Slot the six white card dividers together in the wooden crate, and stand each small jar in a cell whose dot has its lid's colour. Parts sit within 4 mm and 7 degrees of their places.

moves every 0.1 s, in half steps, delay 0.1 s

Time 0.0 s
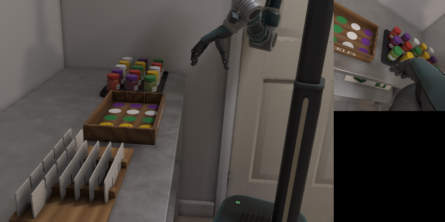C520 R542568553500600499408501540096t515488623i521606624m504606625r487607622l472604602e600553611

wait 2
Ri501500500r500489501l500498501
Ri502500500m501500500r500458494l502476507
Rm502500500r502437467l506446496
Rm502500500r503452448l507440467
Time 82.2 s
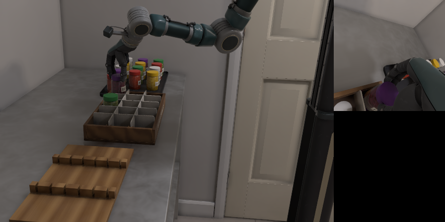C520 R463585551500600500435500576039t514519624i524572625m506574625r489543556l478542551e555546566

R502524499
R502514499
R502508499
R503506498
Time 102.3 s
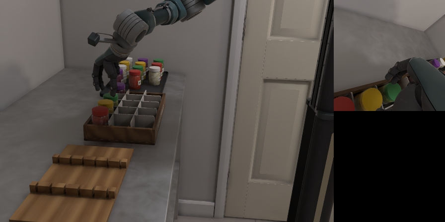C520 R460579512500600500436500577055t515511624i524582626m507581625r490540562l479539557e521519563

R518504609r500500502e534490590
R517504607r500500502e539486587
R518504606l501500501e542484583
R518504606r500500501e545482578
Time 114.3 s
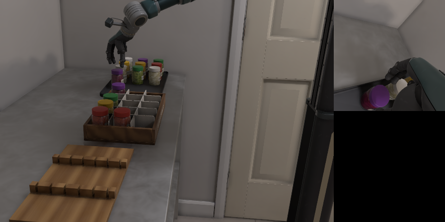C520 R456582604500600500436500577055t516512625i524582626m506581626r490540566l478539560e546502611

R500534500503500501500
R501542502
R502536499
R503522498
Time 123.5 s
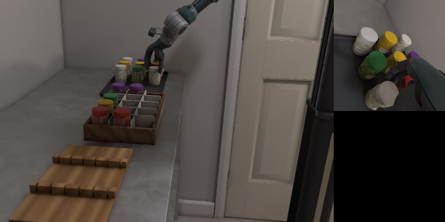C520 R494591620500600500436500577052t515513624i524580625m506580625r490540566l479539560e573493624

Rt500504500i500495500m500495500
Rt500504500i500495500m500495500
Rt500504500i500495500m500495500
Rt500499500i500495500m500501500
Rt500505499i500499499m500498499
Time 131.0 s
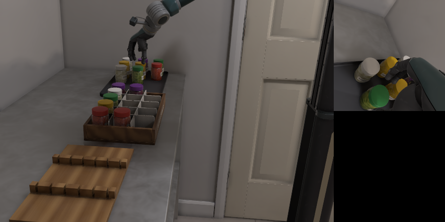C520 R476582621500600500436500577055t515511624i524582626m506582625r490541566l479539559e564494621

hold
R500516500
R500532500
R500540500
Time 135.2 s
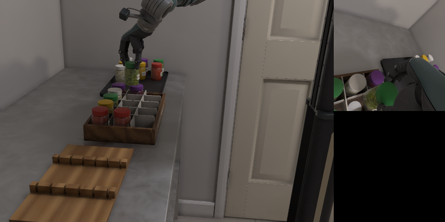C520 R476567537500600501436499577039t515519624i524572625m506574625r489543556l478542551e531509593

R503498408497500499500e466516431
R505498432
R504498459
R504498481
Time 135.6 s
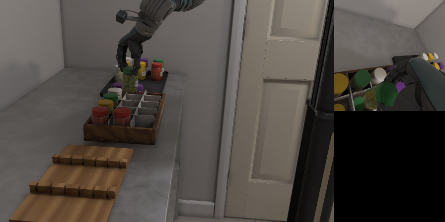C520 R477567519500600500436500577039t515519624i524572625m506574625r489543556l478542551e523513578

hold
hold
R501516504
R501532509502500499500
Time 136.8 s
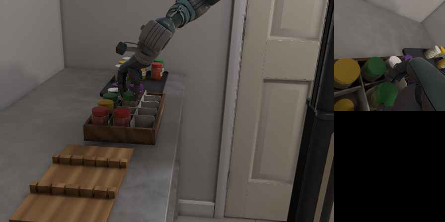C520 R477589520501600500436500577039t515519624i524572625m506574625r489543556l478542551e527521574

R502508496
R502504496
R502504499
hold
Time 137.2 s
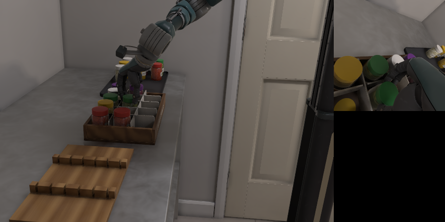C520 R476590520500600500436500577039t515519624i524572625m506574625r489543556l478542551e527521574

hold
Rt500511498i500495499m500494498
R502500499t500504500i500498500m500498500
Rt500499500i500501500m500501500
Rt500499500i500502500m500501500
Rt500499500i500502500m500502500
R503496498t500498500i500502500m500503500
R503476498t500495500i500506500m500506500r500499501l500499501
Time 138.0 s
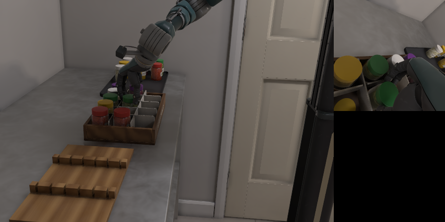C520 R477590520501600500436500577044t515516624i524574625m506576625r489543556l478542551e527521574

R502454503501500502500i500507500m500506500r500499504l500500503
R497444524l500499503
R493448551t500499500r500499507l501497504e502466549
R485468578l501498504e513464566
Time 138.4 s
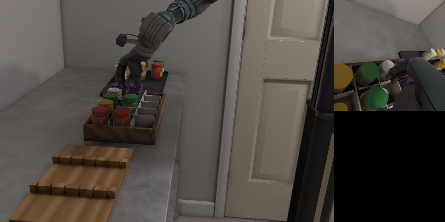C520 R476580526500600501436500577055t515511624i524581625m506582625r490541561l478540555e527517581

R482492594r500499504l501500502e525470570
R482502602l501500502e534474569
R483502603r500500501e536474565
R483502600l500500502e536472560
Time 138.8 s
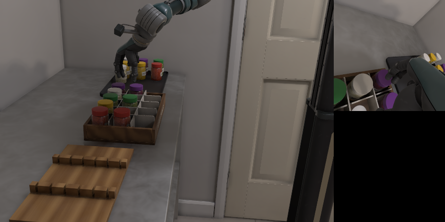C520 R472579545500600500436500577055t515511624i524581625m506582625r490540565l479539558e531512592

R482502602r500500501
R482504602
R482504602
R482502602e531474539
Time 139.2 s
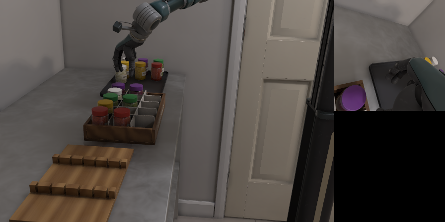C520 R468580567500600500436500577055t515511624i524581625m506582625r490540566l478539559e539507603

R483502603e528474534
R482502602e526478528
R482502602e526482524
R482502602e520484518
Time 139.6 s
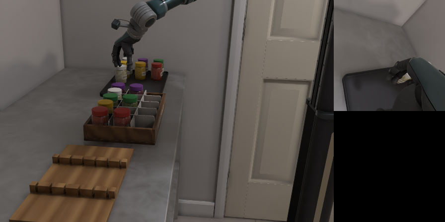C520 R464581590500600500436500577055t515511624i524581625m506582625r490540566l478539559e546502611

R482502602e515486514
R483500600
R484502595
R488500576
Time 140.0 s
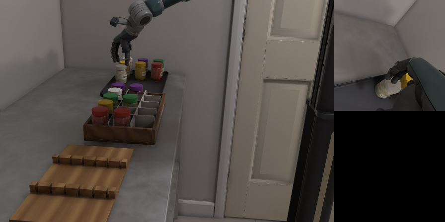C520 R459582615500600500436500577055t515511624i524581625m506582625r490540566l478539559e550498614

R491500552
R496498527
hold
hold
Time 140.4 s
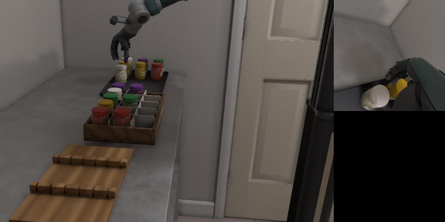C520 R458582622500600500436500577055t515511624i524581625m506582625r490540566l478539559e550498614

hold
R502518499
R500536500
R502542499
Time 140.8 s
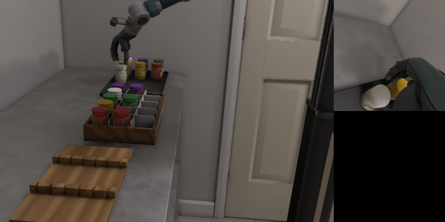C520 R458586623500600500436500577055t515511624i524581625m506582625r490540566l478539559e549500613

R502536499
R503522498
hold
hold
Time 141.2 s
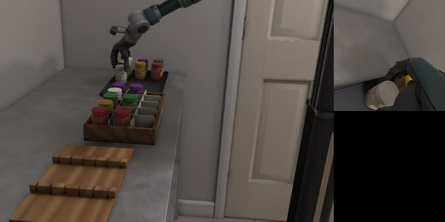C520 R458591623500600500436500577055t515511624i524581625m506582625r490540566l478539559e548503611

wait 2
Rt500505500i500495500m500495500
hold
Rt500505500i500495500m500495500
Rt500504500i500495500m500495500
Rt500504500i500495500m500495500
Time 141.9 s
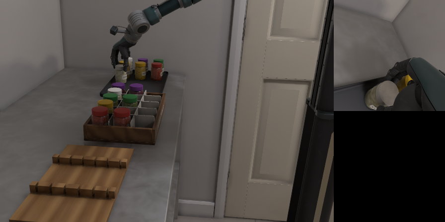C520 R458591623500600500436500577046t515516624i524577625m506577625r490540566l478539559e548503611

Rt500504500i500495500m500495500
Rt500503500i499500500m500499500
Rt501509499i499498500m500497499r500500498l501500499
Rt501514497i499495499m500495498r500500497l501500497
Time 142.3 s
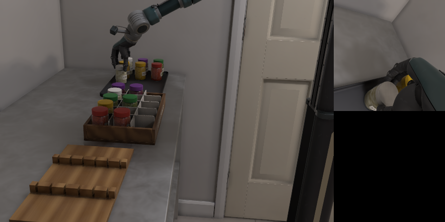C520 R458591623500600500436500577042t515517625i524574625m506574626r490540566l478539559e548503611

Rt501515497i500494499m500494498
R503486498t500515497i499492498m500491498r500500497l501500497
R502466496r500500497e502480511
R501436497i499492499r500500497l500500498e508466519
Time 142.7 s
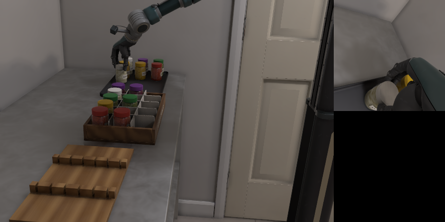C520 R458590623500600500436500577039t515519624i524573625m507574625r490540562l479539556e548503611

R502410499r500500497l500500498e516460523
R506406484e517462522
R513420458r500501497l500501498e514470517
R520448429e506484508
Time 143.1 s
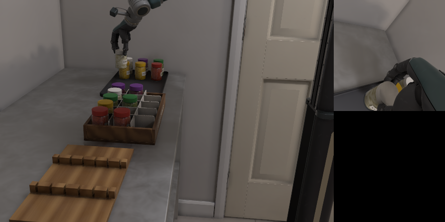C520 R459571619500600500436500577039t515519624i524573626m507574626r490540559l479540553e552493617

R521474409
R523492398t501515497r500501499l500501499
R524498397
R527498397
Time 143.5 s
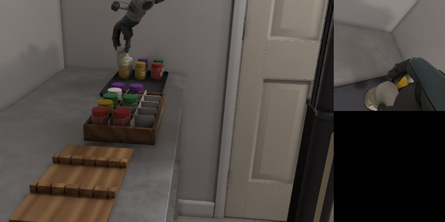C520 R462568601500600500436500577039t515519624i524573626m507574626r490541557l478541552e552493617

R527498397r500501499l500501499e476514482
R526498396e470514477
R524498397e468518474
R524498397e467522469
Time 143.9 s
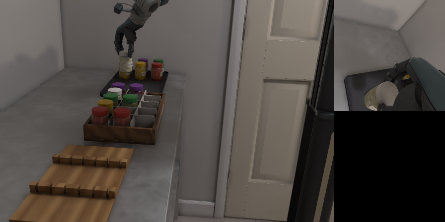C520 R468568577500600500436500577039t515519624i524573626m507574626r490542556l478542551e545498611

R524498397e464524464
R527498397e460522459
R527498397
R525496398
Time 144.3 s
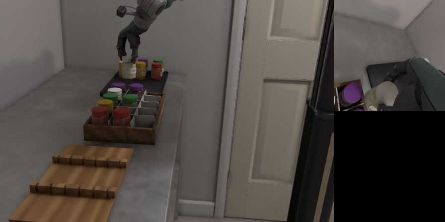C520 R473568558500600500436500577039t515519624i524573626m507574626r490542556l478542551e539502605

R525498398
R523498412e465522449
R517498433e473512460
R511498459
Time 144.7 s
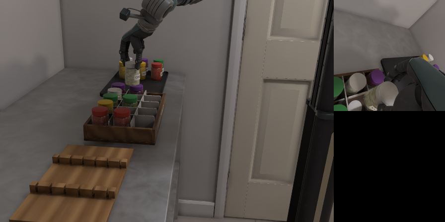C520 R477567537500600501436499577039t515519624i524573626m507574626r490542556l478542551e529508592

R507500481
hold
hold
hold
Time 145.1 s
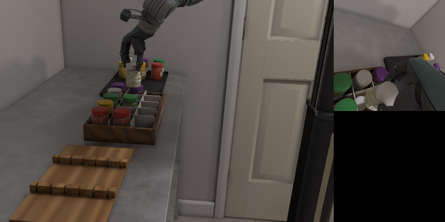C520 R478568535500600501436500577039t515519624i524573626m507574626r490542556l478542551e528509590

R501514502
R499532503
R502546503
R502552499
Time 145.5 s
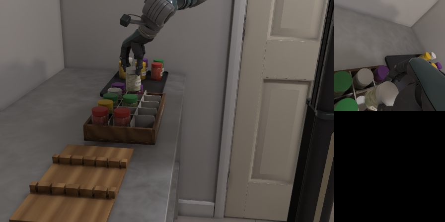C520 R478572535500600500436500577039t515519624i524573626m507574626r490542556l478542551e529510590

R502556499
R501556497e506516491
R502548499e504512492
R503536498e503512493
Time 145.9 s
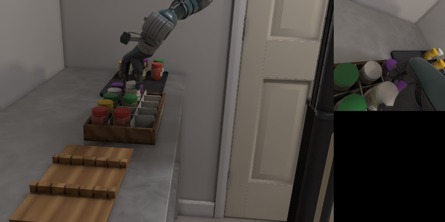C520 R478585535500600500436500577039t515519624i524573626m507574626r490542556l478542551e531515588

R503524498
R501512497
R501506497
R503506498
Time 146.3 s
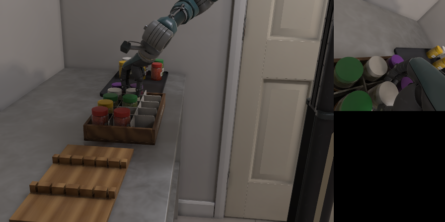C520 R478590535500600500436500577039t515519624i524573626m507574626r490542556l478542551e531517586

hold
R502500499
hold
hold
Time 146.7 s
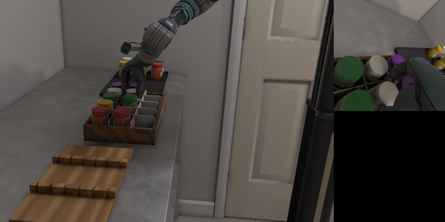C520 R478590535500600500436500577039t515519624i524572626m507574625r490542556l478542551e531518586

Rt502511498i500495499m499494498r500501500
R502498499t501504500i500498500m500498500r500501500
Rt500499500i500501500m500501500r500499500
Ri500502500m500502500r500499500
Rt499499500i500502500m500502500
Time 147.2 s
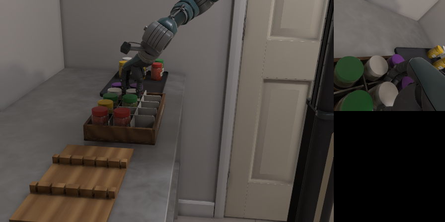C520 R478590535500600500436500577043t515516624i524574626m506575626r490542556l478542551e531517586

R503496498t500498500i500503500m500503500
R503476498t500495500i500507500m500506500r500500501l500499501
R501454502t500495500i500507500m500506500r500499502
R506444523t500497500r500499506l501498505
R512448550r500499505l501499504e517462554
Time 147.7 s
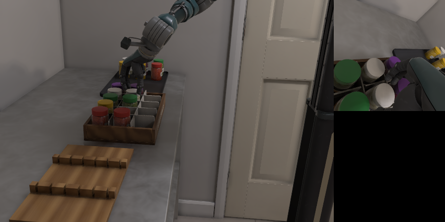C520 R478584536500600500436500577055t515512624i524581626m506581626r490541558l478541552e532514590

R517470578l501499506e534462569
R516492595t500501500r500500502e549466573
R519502603r500500502l500499503e558468572
R519502603r500500502e562468567
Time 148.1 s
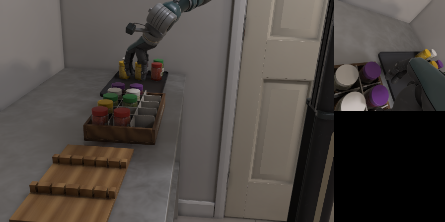C520 R481579554500600500436500577055t515511624i524582626m506582626r490541563l479539558e541507605

R519504600r500500502l500500501e562466560
R518504601e561462555
R518502601r500500502e562462550
R519502603e561462543
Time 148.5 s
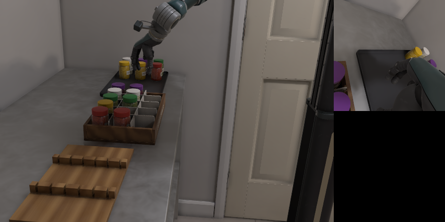C520 R485580577500600500436500577055t515512624i524582626m506582626r491541565l478539559e554499616

R519502603
R519502603
R519502600
R521504602
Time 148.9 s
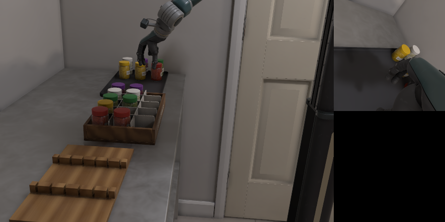C520 R488580596500600500436500577055t515512624i524582626m506582626r491540566l479539560e564494622

R518502601
R519502603
R519502600
R519502596
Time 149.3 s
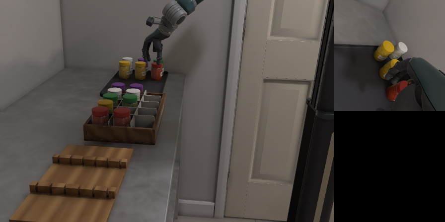C520 R493582622500600500436500577055t515512624i524582626m506582626r491540566l479539560e576486626

R515500576
R511500553
R506500527
hold
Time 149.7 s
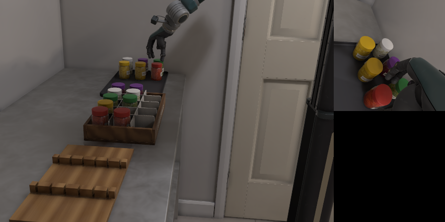C520 R496582637500600500436500577055t515512624i524582626m506582626r491540566l479539560e579484627

hold
hold
hold
R501516497
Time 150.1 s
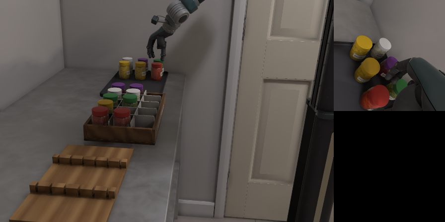C520 R496582637500600500436500577055t515512624i524582626m506582626r491540566l479539560e579484627

R499534498e479514495
R500540500
R500534500
R503522498
